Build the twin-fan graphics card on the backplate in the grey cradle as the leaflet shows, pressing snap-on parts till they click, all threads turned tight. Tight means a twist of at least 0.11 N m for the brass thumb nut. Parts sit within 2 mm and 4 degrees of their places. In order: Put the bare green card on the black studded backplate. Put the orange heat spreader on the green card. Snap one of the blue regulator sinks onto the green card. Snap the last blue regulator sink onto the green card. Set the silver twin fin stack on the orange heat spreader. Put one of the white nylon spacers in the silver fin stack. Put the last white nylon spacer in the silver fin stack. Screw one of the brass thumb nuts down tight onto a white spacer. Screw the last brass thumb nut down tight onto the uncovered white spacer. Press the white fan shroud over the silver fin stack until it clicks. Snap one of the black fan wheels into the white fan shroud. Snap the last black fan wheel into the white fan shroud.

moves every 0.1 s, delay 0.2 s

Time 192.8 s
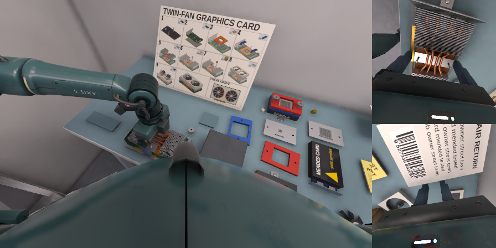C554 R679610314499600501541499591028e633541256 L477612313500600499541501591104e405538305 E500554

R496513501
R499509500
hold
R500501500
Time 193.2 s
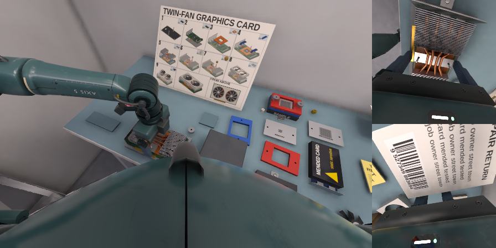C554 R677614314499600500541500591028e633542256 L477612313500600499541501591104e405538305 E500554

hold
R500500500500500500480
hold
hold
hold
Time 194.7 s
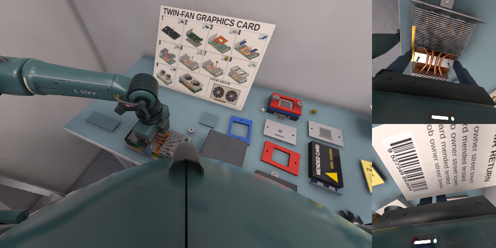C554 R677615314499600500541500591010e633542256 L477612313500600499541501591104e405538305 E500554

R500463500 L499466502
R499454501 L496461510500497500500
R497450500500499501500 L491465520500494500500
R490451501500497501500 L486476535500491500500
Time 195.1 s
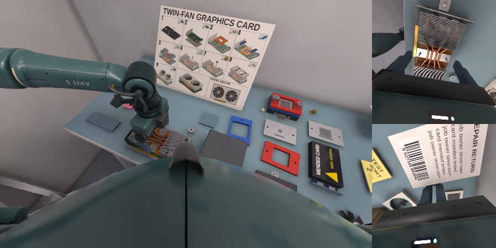C554 R678605314499600500541500591010e634539254 L477603314500600499541501591104e404534304 E500554

R482455501500496500500 L481487547500488500460
R468466502499493500500 L478495556500486500460
R455477502499490500500 L476499559500484500460e503500502
R444489503500487500500 L476502560501484500460e508499505
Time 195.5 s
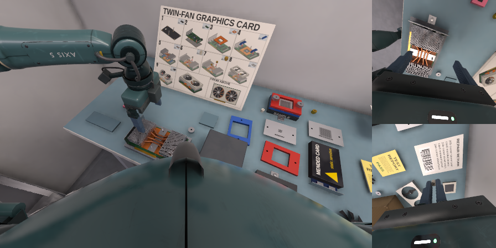C554 R674585314499600501538500593010e635536250 L472593327500600499530501595099e402529303 E500554

R438497503500486500500 L476504560501484500460
R434501503500485501500 L477508559501485500460
R434501503500485501500 L479513555501486500500
R433501503499484501500 L483522544501489500500
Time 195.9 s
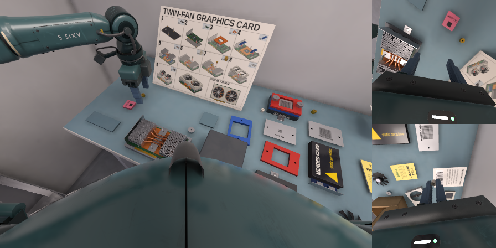C554 R652579315500600500522500598010e636534243 L461593351500600499508501600063e404530304 E500554

R433502503499484501500 L488530532501492500500
R432502504499485502500 L494534518501496500500
R432502504500485502500 L498532508501498500500
R433501503500485501500 L500522502
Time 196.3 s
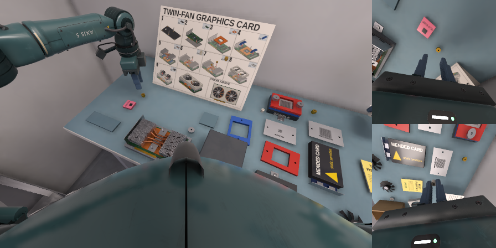C554 R626579316501600499500501600010e636534243 L454601370501600499491501600032e413535309 E500554

R433501502500485501500e495503532 L500512501
R434501503499485501500e492502538
R435500503499485501500
R434500503500484501500
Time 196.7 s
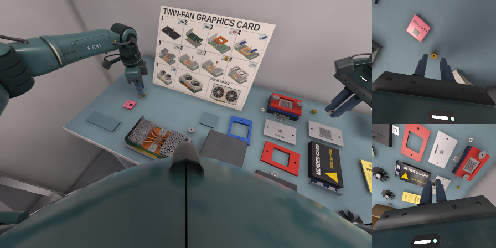C554 R598579317500600499479501598010e634536253 L453611372501600500489501599032e415540309 E500554

R434500503500485501500
R434501502500485500500
R434501502500485500500e467502552
R434500503500485501500
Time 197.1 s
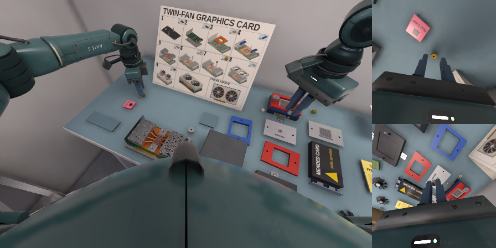C554 R571579318500600499458501591010e628538272 L453610372501600500490500599032e415540309 E500554

R434499503499485501500
R435500503499485500500
R435501503500485500500
R435503502500485501500
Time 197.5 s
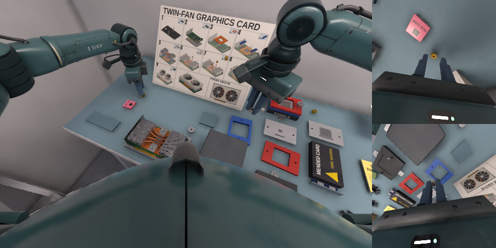C554 R544579319501600498439502580010e612539293 L453610372501600500490500599032e415540309 E500554

R435504502500485501500
R435507503500485501500e442498524
R436510503500485500500
R439514502500486500500
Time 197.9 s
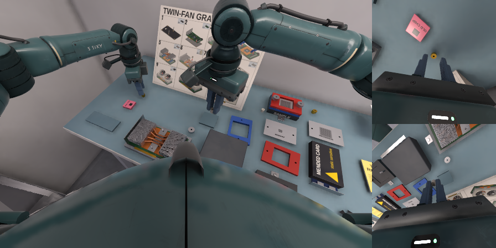C554 R517580321501600497424502565010e589540309 L453610372501600500490500599032e415540309 E500554

R442518502501486501500
R454524502501489501500
R468530502500492501500
R483533502
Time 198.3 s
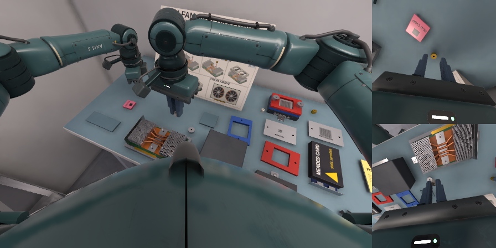C554 R492586321502600497412503548010e564540315 L453611372501600500490500599032e415540309 E500554

R493531501
R499521500
R500511500
hold
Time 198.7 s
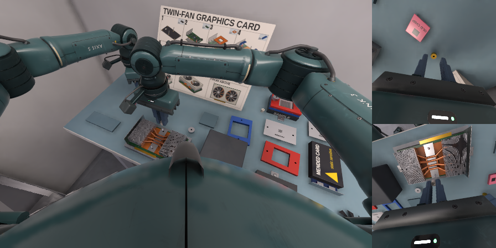C554 R483598322502600497409503541010e556547314 L453611372501600500490500599032e415540309 E500554

hold
hold
R500500500
hold
hold
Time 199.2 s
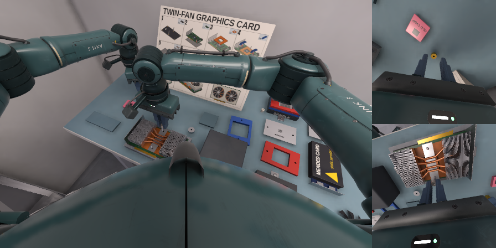C554 R482601322501600497409502541010e556548314 L453610372501600500490500599032e415540309 E500554

hold
R500501500501499500500
R498503500501499501500
R498505500501500501500
R499506501
R499506500
R499506500
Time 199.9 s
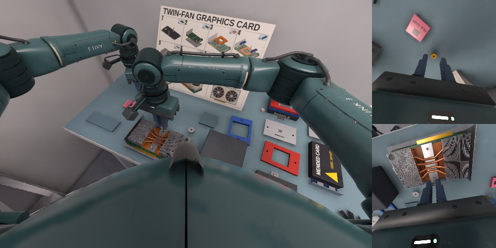C554 R482602322500600499409501541010e556549314 L453610372501600500490500599032e415540309 E500554

R500506500
R501506500
R501506500
R500506500
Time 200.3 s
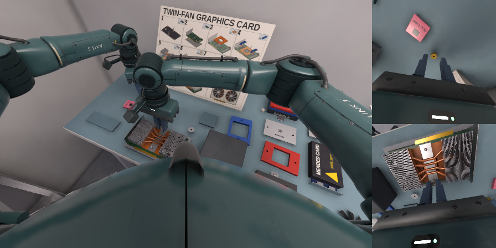C554 R482605322500600499409501541010e556550313 L453610372501600500490500599032e415540309 E500554

R500506500
R500507500
R500506500
hold
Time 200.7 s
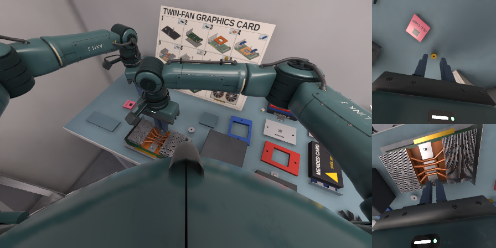C554 R482607322500600499409501541010e556551313 L453610372501600500490500599032e415540309 E500554

hold
R500501500500500500509
hold
hold
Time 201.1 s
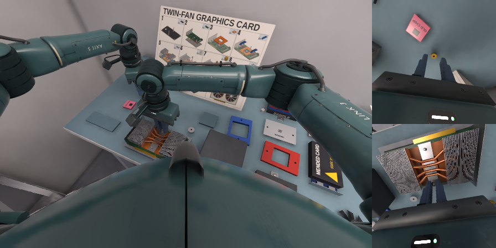C554 R482608322500600499409501541010e556552313 L453610372501600500490500599032e415540309 E500554

hold
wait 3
R500494500
R500487500
R503476500501501500500
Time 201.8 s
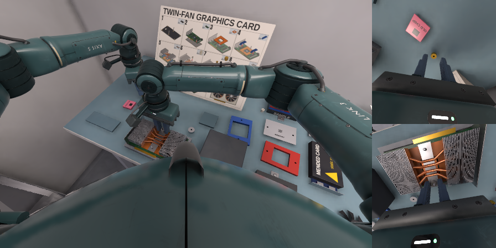C554 R482608322500600499409501541019e556552313 L453610372501600500490500599032e415540309 E500554

R508470500500502500500e507481504
R520468500500506500500e519482503
R532472499500509500500e532488500
R546479499500513500500e543491497
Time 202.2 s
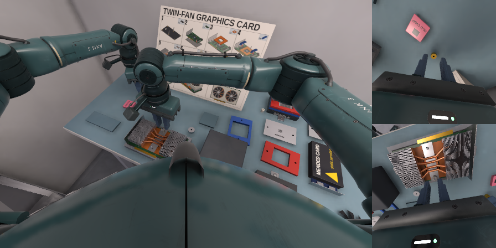C554 R483600322500600499409500542019e558547314 L453610372501600500490500599032e415540309 E500554

R555485501500516500509
R561489504499518500500
R561492506499518500500
R562497509499519500500
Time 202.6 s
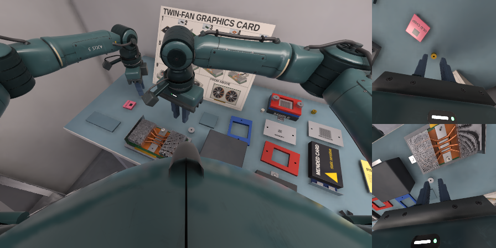C554 R501590322500600500418500557025e575543313 L453611372501600500490500599032e415540309 E500554

R562500512500519500500
R561502515500519500500
R560503518500519500500
R558504521500518499500
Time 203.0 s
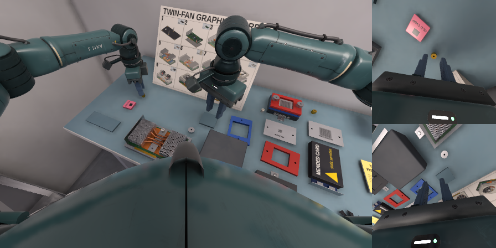C554 R526588325499600500436500577028e597543304 L453611372501600500490500599032e415540309 E500554

R558504525500518499500e527495476
R556504528500518500500
R555505530500518500500
R550509529500517500500
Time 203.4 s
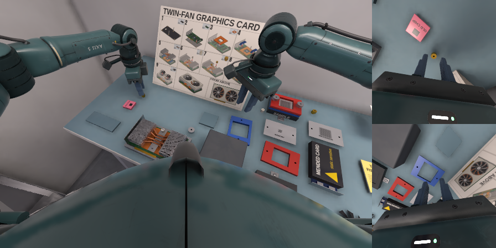C554 R550590334499600500459500591028e612543292 L453611372501600500490500599032e415540309 E500554

R545514528500516500500
R533523522500511500500
R522531516500507499500
R511534509500504499500
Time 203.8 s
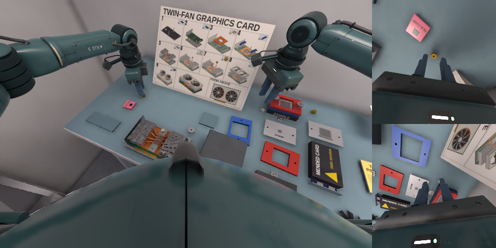C554 R571593346498600500483500598028e618543287 L453611372501600500490500599032e415540309 E500554

R504530504
R501520501
R499510500501500500500
hold
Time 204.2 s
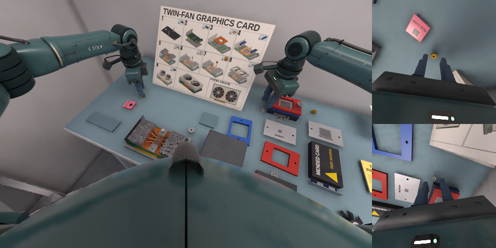C554 R578606350499600499490501600028e617548287 L453611372501600500490500599032e415540309 E500554

hold
R500500500
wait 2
R501504499
R501508499
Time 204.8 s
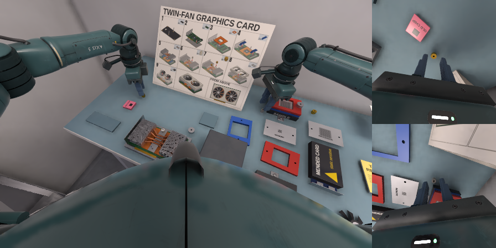C554 R578609350499600500490500600028e617549286 L453611372501600500490500599032e415540309 E500554

R502512499499500500500
R501514500e498500503
R501512500e498501503
R500508501
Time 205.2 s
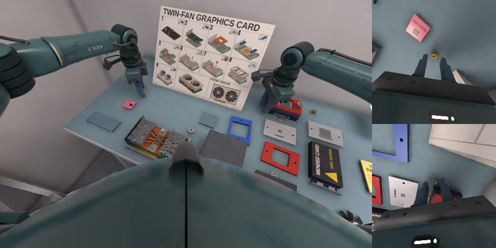C554 R578612350499600499490501600028e617550286 L453611372501600500490500599032e415540309 E500554

R500504500
hold
hold
R500500500500500499480
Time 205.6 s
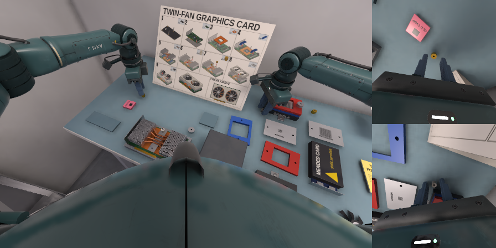C554 R578615350499600499490500600028e616550287 L453610372501600500490500599032e415540309 E500554

hold
hold
hold
hold
hold
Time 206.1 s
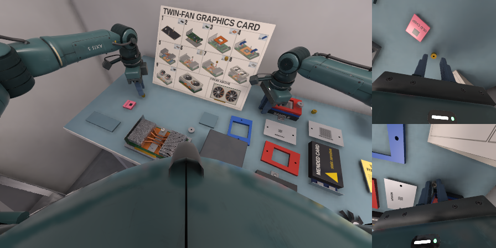C554 R578615350500600499490501600011e616550287 L453610372501600500490500599032e415540309 E500554

R500500500500500500497
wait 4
R500494500
R500486500
R499473499
R497464495500499500500
R491461486500496500500
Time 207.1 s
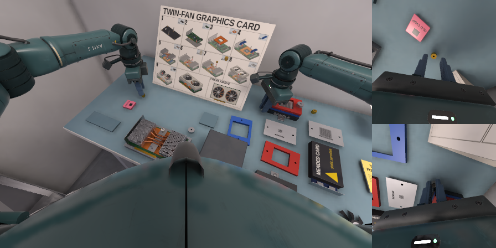C554 R578613350500600499490500600010e616549287 L453610372501600500490500599032e415540309 E500554

R483465476499493500500
R473475464499490500500
R465484457500487500500
R459491453500485501500e503496497
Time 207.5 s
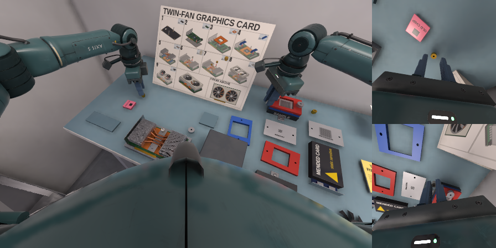C554 R574598345500600499485501599010e619544285 L453610372501600500490500599032e415540309 E500554

R455493453499484501500
R451494456499484500500
R447495460499483500500
R444497464499483500500
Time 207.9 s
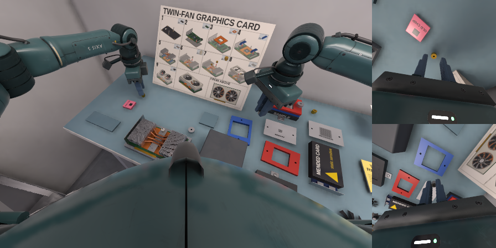C554 R558592326499600500465500594010e620542284 L453610372501600500490500599032e415540309 E500554

R442498468499483500500
R440499474499483500500e454502538
R438500478499482501500
R437502484500483501500
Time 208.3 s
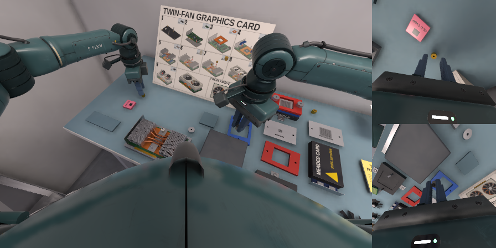C554 R536591311501600499444501583010e608544296 L453610372501600500490500599032e415540309 E500554

R435504489500483500500
R435507494500484500500
R435510498500484501500
R438513502500485501500
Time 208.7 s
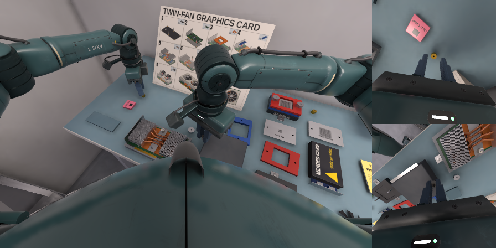C554 R510592304501600499425502566010e584546310 L453611372501600500490500599032e415540309 E500554

R441514505500486500500
R453515506500489500500
R465515506500492501500
R481512504500495501500
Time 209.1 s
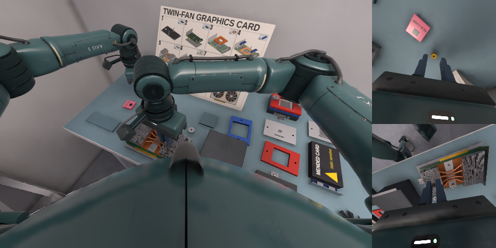C554 R485596304502600498413502549010e558548314 L453611372501600500490500599032e415540309 E500554

R492507503
hold
hold
hold
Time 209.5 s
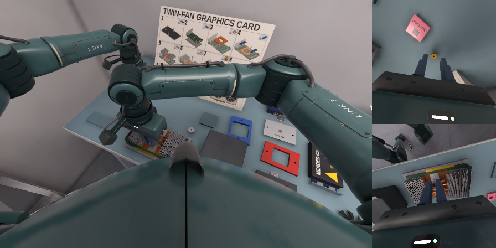C554 R475601306502600498409502541010e548549313 L453611372501600500490500599032e415540309 E500554

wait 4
R500501499
R499503498500500501500
R497504497
R498505497501500501500
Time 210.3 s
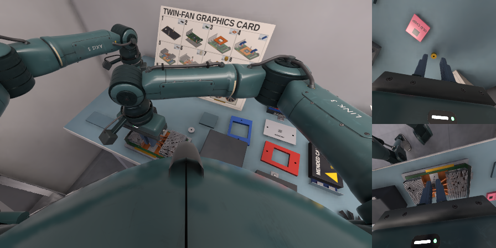C554 R475601306501600498409502541010e548550313 L453611372501600500490500599032e415540309 E500554

R499505498
R500506500
R500506500
R500506500
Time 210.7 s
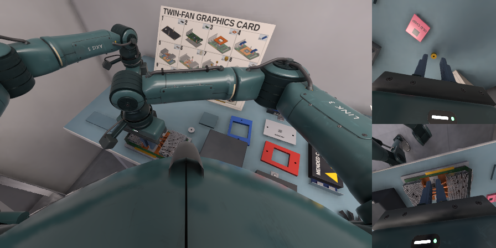C554 R474603305500600499409500541010e548551313 L453611372501600500490500599032e415540309 E500554

R500506500
R500506500
R500506500
R500506500
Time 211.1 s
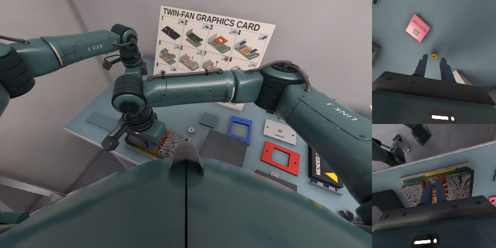C554 R474606305500600499409500541010e548552312 L453611372501600500490500599032e415540309 E500554

R500506500
R500505500
hold
hold
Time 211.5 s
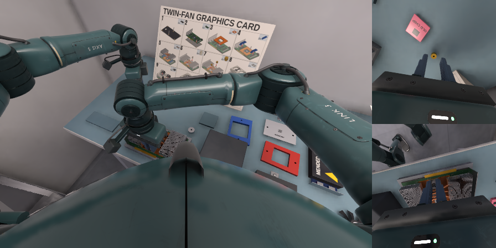C554 R474608305500600499409500541010e548553312 L453611372501600500490500599032e415540309 E500554

R500502500500500500509
R500501500
hold
hold
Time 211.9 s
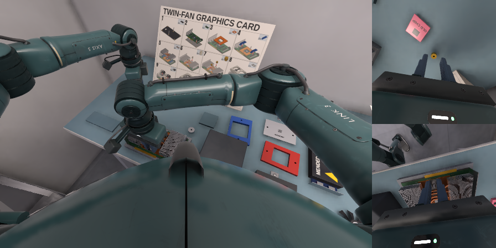C554 R474609305500600499409500541019e548553312 L453611372501600500490500599032e415540309 E500554

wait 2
L500504500500500501500
L500508500
L500512499
L500514499499500501500
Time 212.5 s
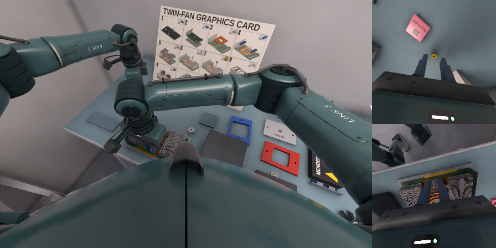C554 R474608305500600499409500541019e549553312 L453611372500600500490500599032e415540309 E500554

L500513500
L500509500
L500504500
hold
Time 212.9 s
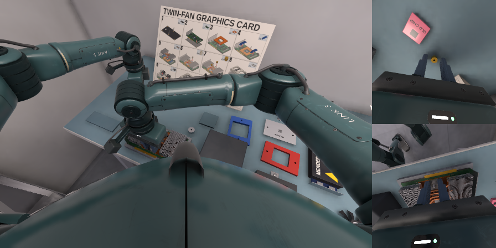C554 R474608305500600499409500541019e549553312 L453616372499600499490501599032e417543310 E500554

hold
L500500500501500500478
hold
L500500500500500500500
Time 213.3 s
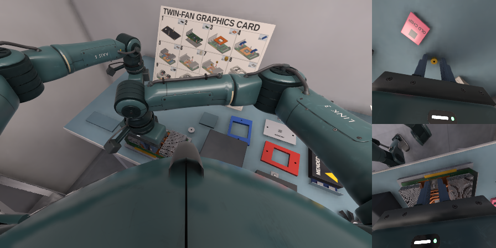C554 R474608305500600499409500541019e549553312 L453617372499600499490501599032e417543310 E500554

hold
hold
hold
L500500500500500500494
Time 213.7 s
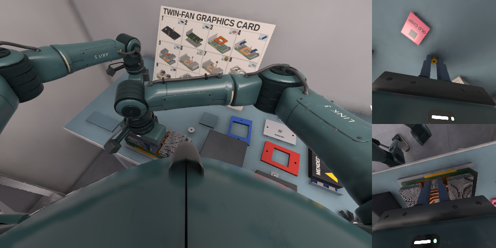C554 R474608305500600499409500541019e549553312 L453617372499600499490501599015e417543310 E500554

L500500500500500500504
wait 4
R500494500 L500494500
R501487500 L500486500
R503476500500502500500 L500475497500499500500
R508469501500504500500e507481505 L502468492500496500500
R521468502499509500500e519483505 L506469479500491500500
R535472502499516500500e533488504 L510474466500485500500
